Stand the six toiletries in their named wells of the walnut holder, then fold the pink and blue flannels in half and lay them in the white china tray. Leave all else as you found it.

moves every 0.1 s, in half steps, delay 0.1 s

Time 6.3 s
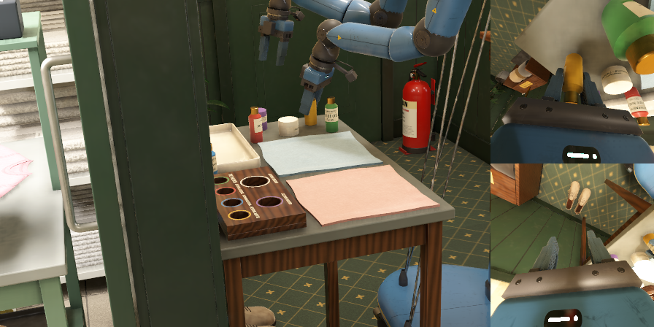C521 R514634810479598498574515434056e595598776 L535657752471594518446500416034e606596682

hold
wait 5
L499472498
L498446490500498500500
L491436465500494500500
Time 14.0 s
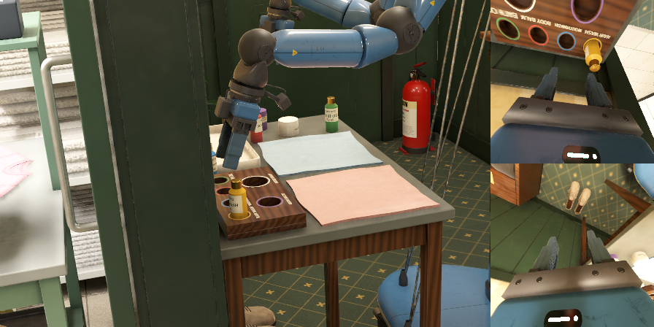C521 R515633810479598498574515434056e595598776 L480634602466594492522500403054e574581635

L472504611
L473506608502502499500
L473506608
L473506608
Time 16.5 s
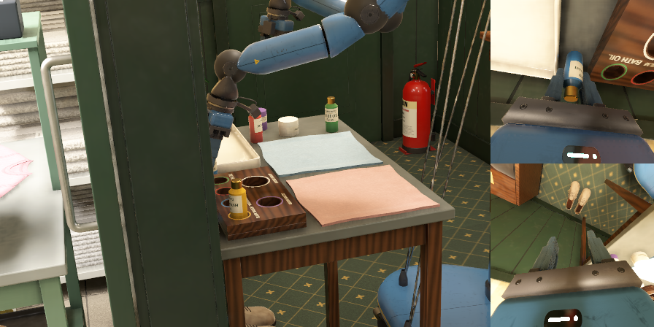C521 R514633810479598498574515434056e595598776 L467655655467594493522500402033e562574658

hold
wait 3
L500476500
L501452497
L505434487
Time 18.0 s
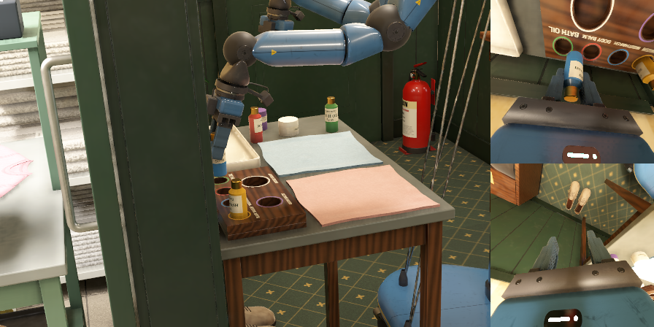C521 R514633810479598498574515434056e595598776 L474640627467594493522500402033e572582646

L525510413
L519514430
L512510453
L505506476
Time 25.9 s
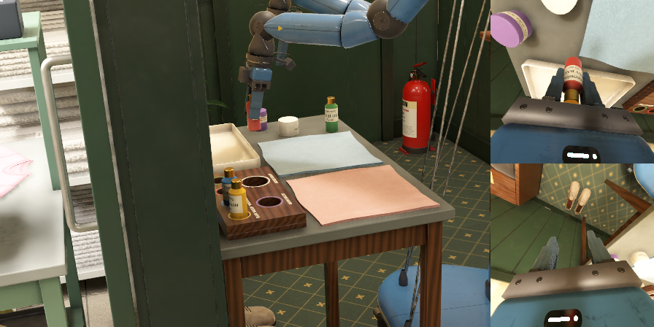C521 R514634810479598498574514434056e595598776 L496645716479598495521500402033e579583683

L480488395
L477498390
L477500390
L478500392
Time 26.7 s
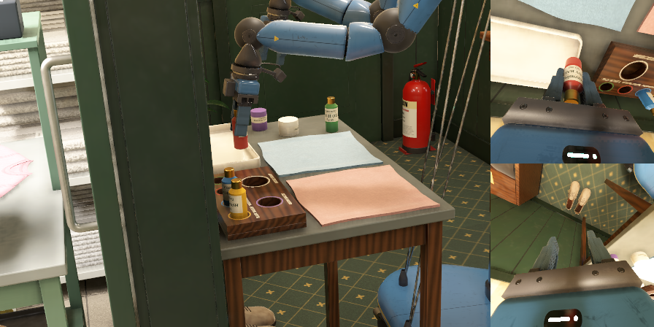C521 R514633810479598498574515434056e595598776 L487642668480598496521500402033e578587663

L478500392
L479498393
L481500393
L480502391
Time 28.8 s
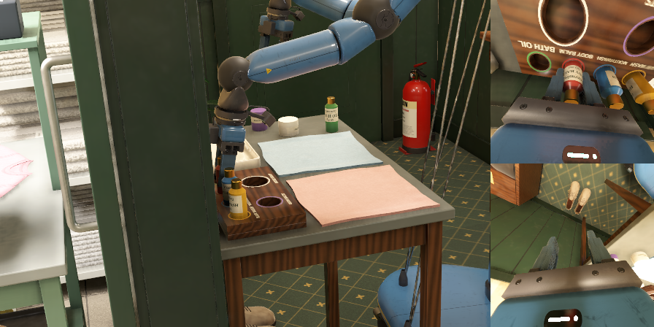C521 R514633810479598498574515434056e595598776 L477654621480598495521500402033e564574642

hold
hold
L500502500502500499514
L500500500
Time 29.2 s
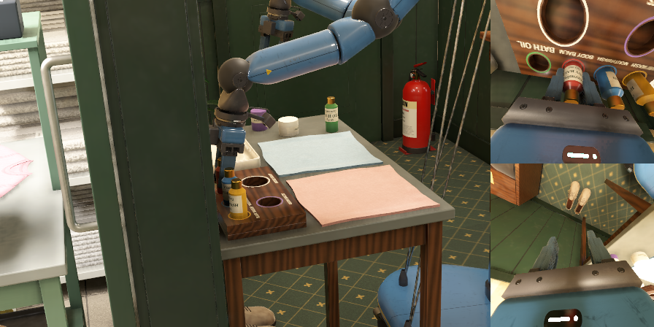C521 R514633810479598498574515434056e595598776 L477654621480598496521500402033e564574641

hold
hold
hold
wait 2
L502470499
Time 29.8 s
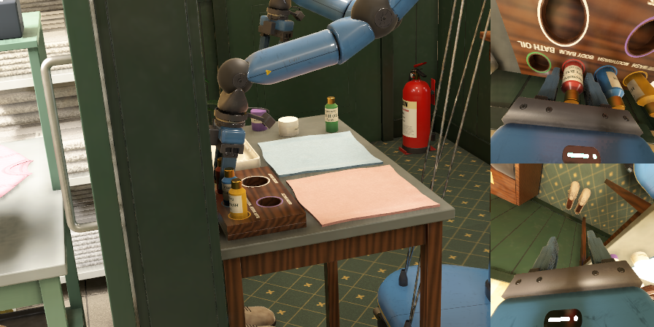C521 R514633810479598498574515434056e595598776 L477654621480598496521500402047e564574641

L502440504500500500527
L506418513
L513414529
L525444561
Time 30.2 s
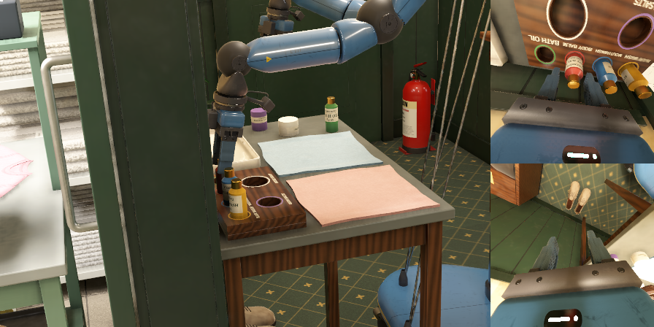C521 R514633810479598498574515434056e595598776 L478642622479598496521500402047e567577643

L533484590
L537506604
R500500500 L538514606
L540518605
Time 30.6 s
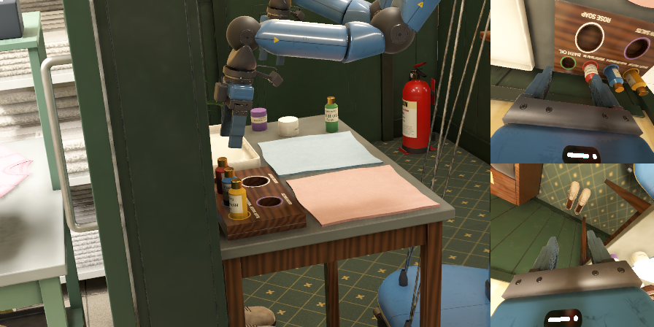C521 R514633810479598498574515434056e595598776 L484636640479598496521500402074e575585651

L539516603500500500500
L538516601
L538516601
L539516603
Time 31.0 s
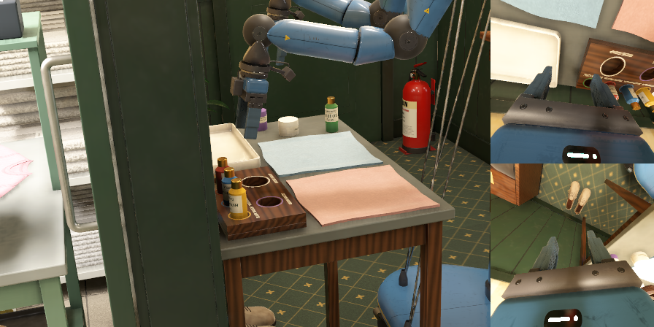C521 R514633810479598498574515434056e595598776 L493639662479598495522500402074e584591660

L539516603
L538516601
L538514601
L539514603
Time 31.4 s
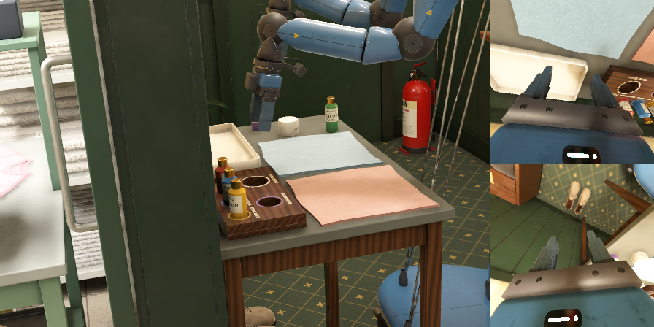C521 R514633810479598498574515434056e595598776 L501643685479598495522500402074e590593667

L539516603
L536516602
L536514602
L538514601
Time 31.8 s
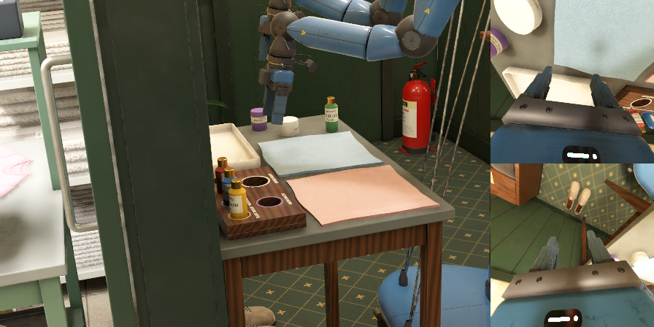C521 R514633810479598498574515434056e595598776 L510647708480598495522500402074e593593675

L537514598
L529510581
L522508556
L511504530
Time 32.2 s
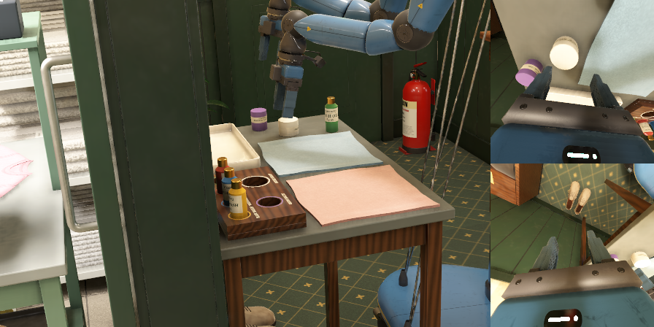C521 R514633810479598498574515434056e595598776 L518650729480598495522499402074e593591683

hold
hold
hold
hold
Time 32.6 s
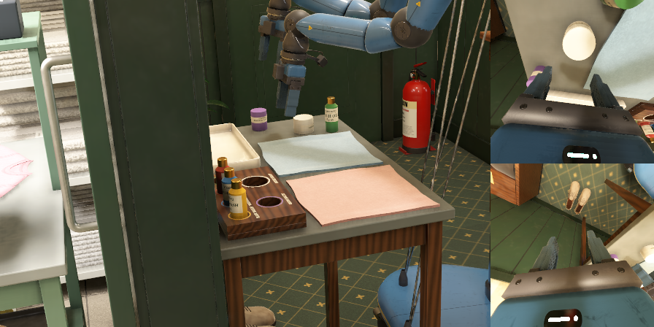C521 R514633810479598498574515434056e595598776 L519650733480598495522500402074e593590685

hold
L521500504
L541500508
L545500508
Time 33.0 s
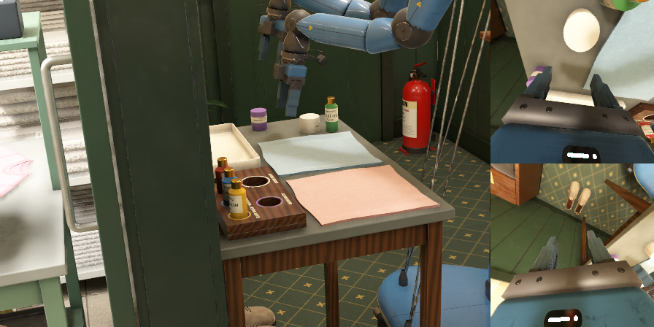C521 R514634810479598498574514434056e595598776 L522650733480598495521500402074e596592684

L537498505
L523500503
L507500501
L501500502
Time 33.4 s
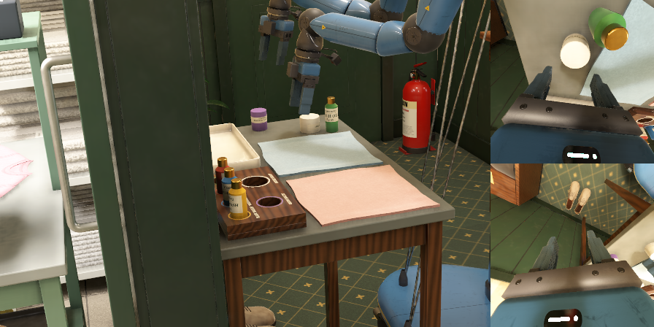C521 R515633810479598498574515434056e595598776 L529650734479598495521500402074e599593683

hold
hold
L500498500
hold
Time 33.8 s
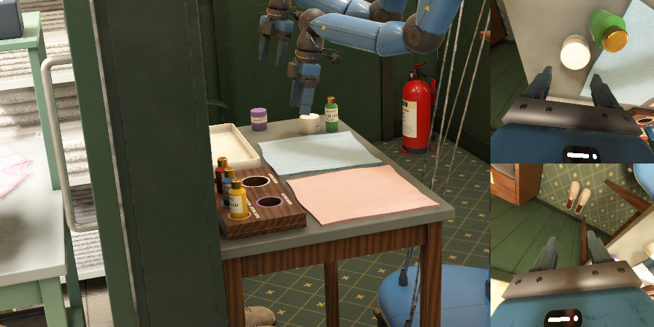C521 R514633810479598498574515434056e595598776 L529650735480598495521500402074e600593683

hold
L520508506
L537520510
L529534507
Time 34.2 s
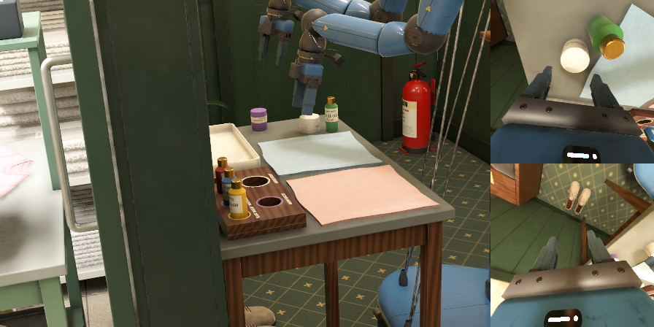C521 R514634810479598498574514434056e595598776 L532652735480598496521500402074e600594683

L512540501500500500460
L503528501502500499460
L500514500502500499460
hold
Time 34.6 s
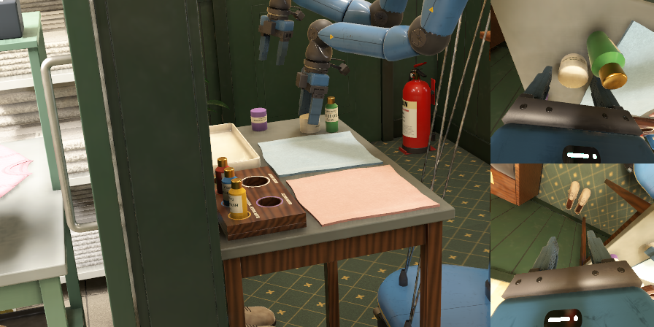C521 R514633810479598498574515434056e595598776 L534659736480598496521500402070e602595682

L500500500500500500460
L500498500500500500460
L500498500500500500490
L500498500500500500490
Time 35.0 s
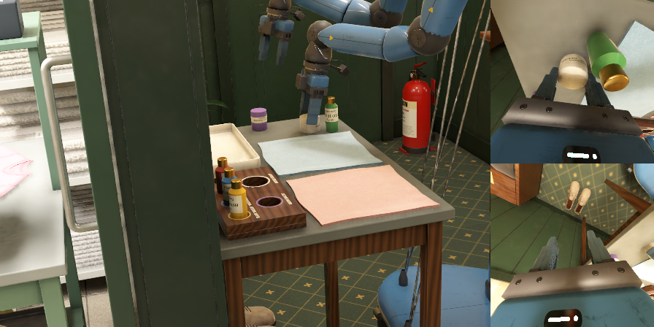C521 R514633810479598498574515434056e595598776 L534659736480598496521500402053e602595682

L500498500500500500490
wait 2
L499472498
L498444490
L486434464
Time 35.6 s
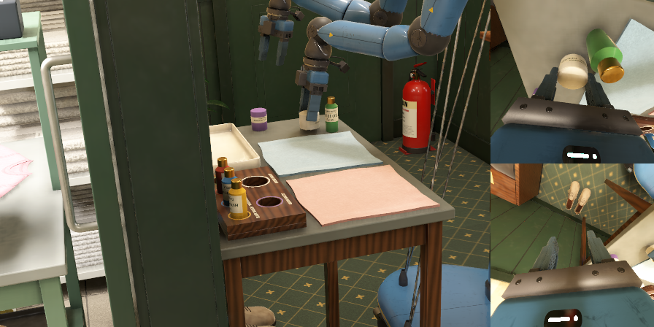C521 R514633810479598498574514434056e595598776 L534654736480598496521501402053e603595682

L476440436
L468464413
L463488401
L462498399
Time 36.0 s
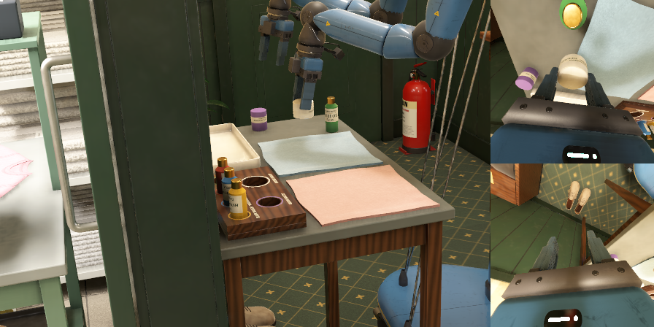C521 R514633810479598498574514434056e595598776 L528644720480598496521501402053e603596676

L460500400
L462500399
L462500399
L460500400
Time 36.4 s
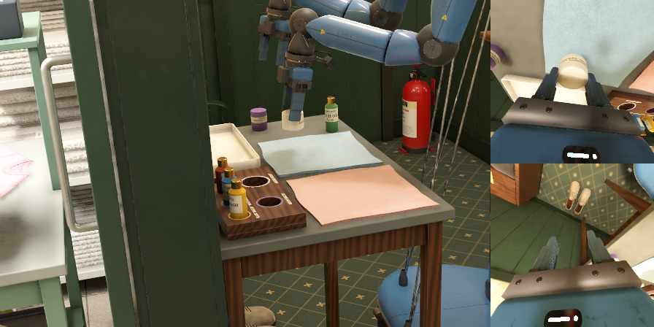C521 R514633810479598498574515434056e595598776 L519644698480598497521501402053e603598668

L462500399
L462498399
L460498400
L459498398
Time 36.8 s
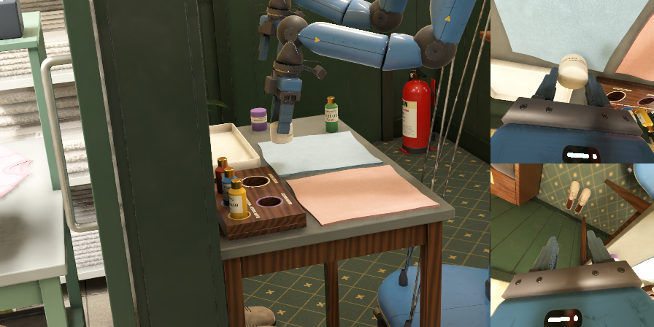C521 R514633810479598498574515434056e595598776 L511644676480598497521501402053e601598663

L462500399
L462500399
L462500399
L460502400
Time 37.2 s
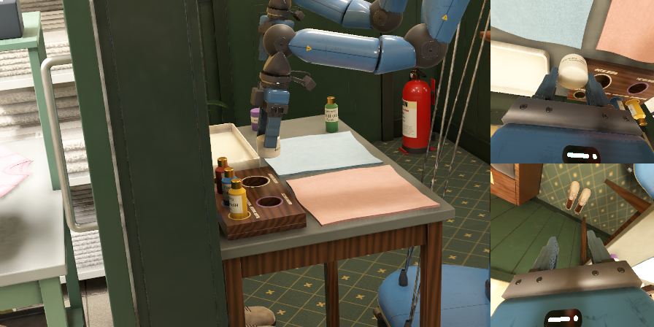C521 R514633810479598498574515434056e595598776 L501645650480598496521501402053e592595655

L462508405
L472510423
L480510445
L491506474
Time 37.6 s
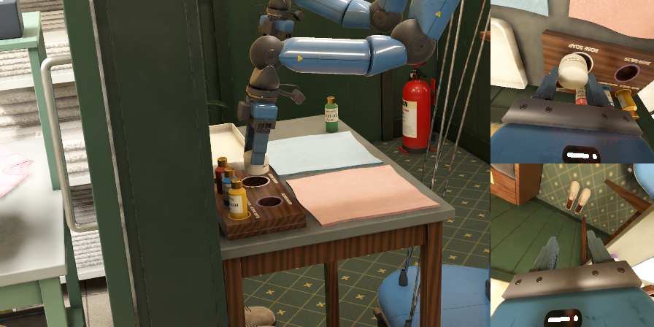C521 R514633810479598498574515434056e595598776 L494647634480598496521501402053e586591650

L497500493
L502500499
hold
hold
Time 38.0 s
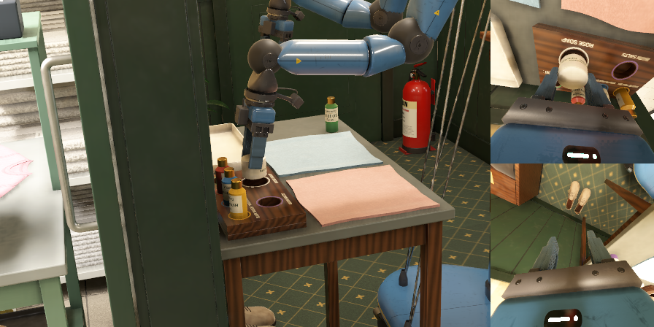C521 R514633810479598498574515434056e595598776 L494647632480598496521500402053e584590649

hold
L500510500
L502520499
L502524499
L503526501
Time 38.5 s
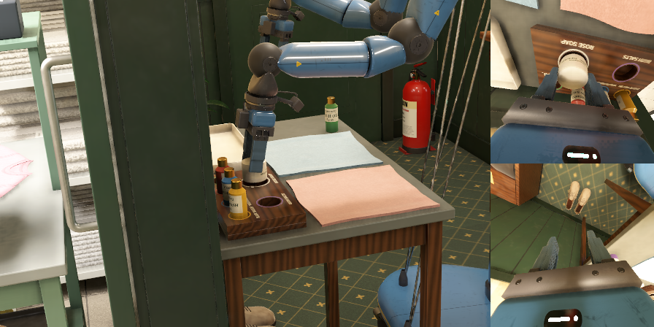C521 R514633810479598498574515434056e595598776 L494650632480598496521500402053e584590649

L501526502
L500522500
L500512500
hold
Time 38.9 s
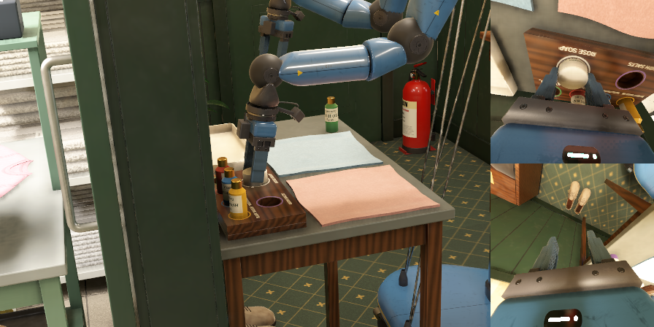C521 R514633810479598498574515434056e595598776 L494656632480598496521500402053e584590648

hold
L500500500500500500514
hold
hold
hold
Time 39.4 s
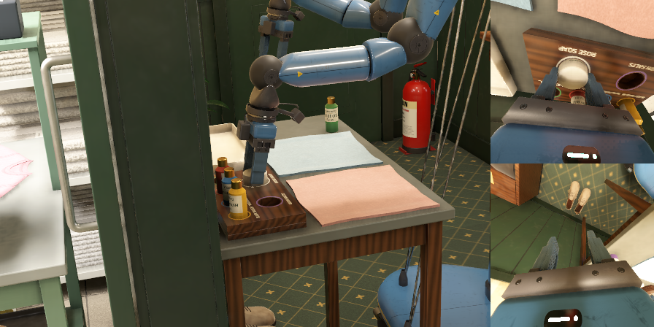C521 R514633810479598498574515434056e595598776 L494656632480598496521501402058e584590648

L500498500
hold
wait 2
L503472503
L507444512500500500487
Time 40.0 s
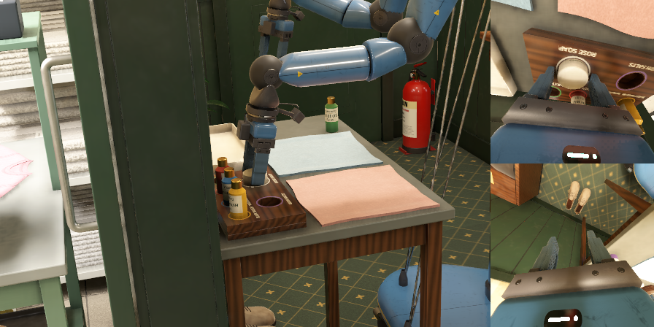C521 R514633810479598498574515434056e595598776 L494656632480598496521500402067e584590649

L522436540500502500500
L536442567500506500500
L546462585500506500500
L550482594500506500500
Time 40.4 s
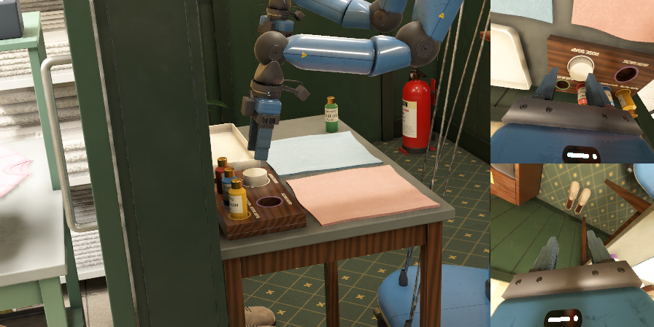C521 R514633810479598498574515434056e595598776 L498643640479598496519501402054e589593652

L552494597499508498500
L553496599499508498500
L552496597502508499500
L554496597502508499500
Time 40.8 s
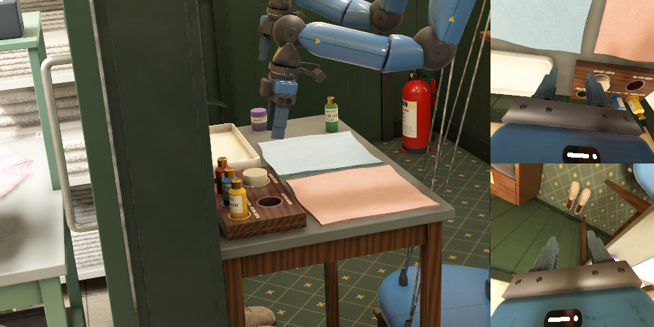C521 R514633810479598498574515434056e595598776 L509640661479598497514500401054e600598658

L554496598500506500500
L553496599500506500500
L552496597502508499500
L552496597502508499500
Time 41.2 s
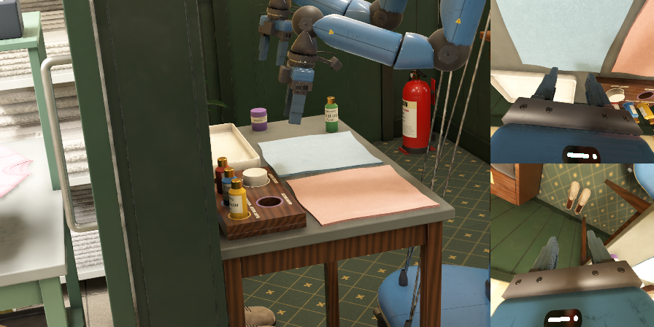C521 R514633810479598498574515434056e595598776 L521639682479598498509500400054e609600662

L551496596502508499500
L552496597502508499500
L552496597502508499500
L552496597500508500500
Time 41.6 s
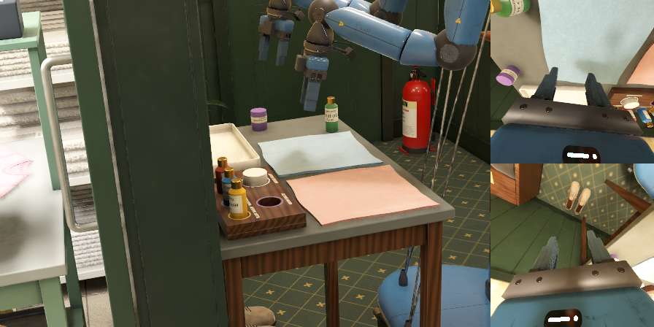C521 R514633810479598498574515434056e595598776 L534638706479598499503500400054e613600667

L552496597500506500500
L548496595502506499500
L540496576501506497500
L531496554501506497500
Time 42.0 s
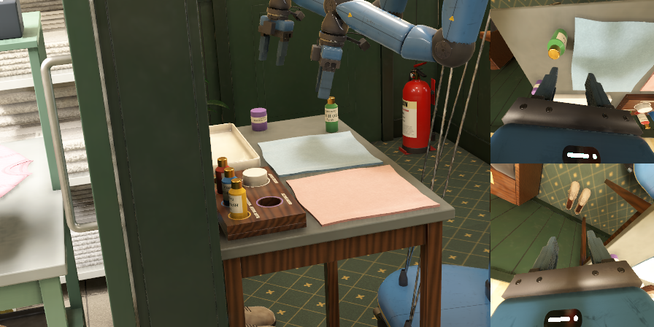C521 R514633810479598498574515434056e595598776 L544637725478598500498500400054e613600671

L516498530
hold
hold
hold
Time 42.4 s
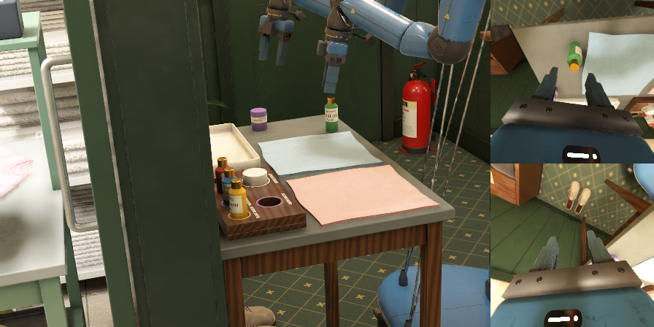C521 R514633810479598498574515434056e595598776 L548637733479598501496500400054e612599674

hold
L502520499
L501544497
L501562497
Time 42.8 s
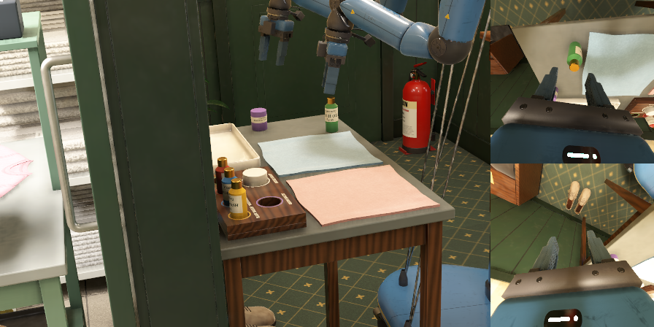C521 R514633810479598498574515434056e595598776 L548639732479598501496500400054e613599674

L502570499
L502562499
L500546500501500502460
L500526500501500502460
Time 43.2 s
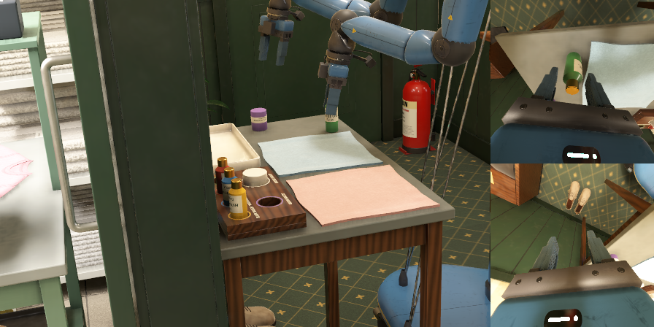C521 R514633810479598498574515434056e595598776 L549653732480598501496500400054e614600672

L500510500500500500460
L500502500500500500460
L500500500500500500465
hold
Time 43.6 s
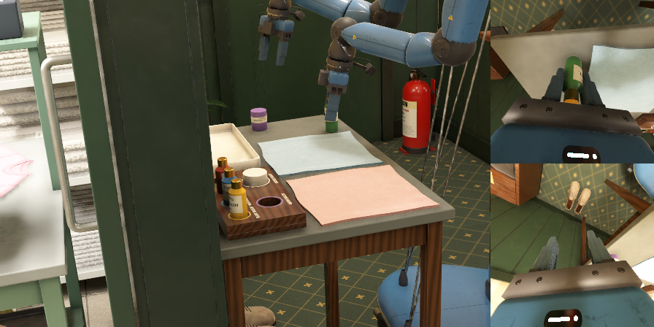C521 R514633810479598498574515434056e595598776 L548657732479598501496500400033e614600672

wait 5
L502502499
hold
hold
L500474496
L496448491
L477434473500498500500
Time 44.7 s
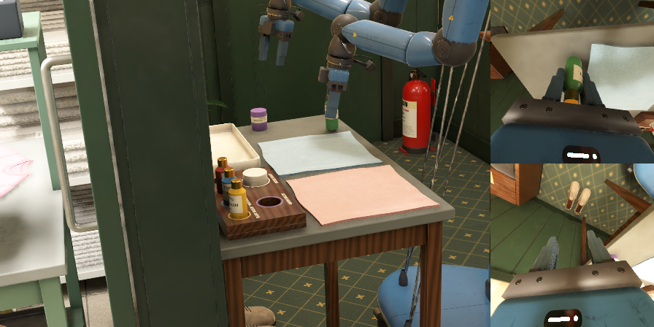C521 R514634810479598498574514434056e595598776 L548651731479598501496500400033e614600672

L460438450500496500500
L446460432500494500500
L437486421498492501500
L434496415498492501500
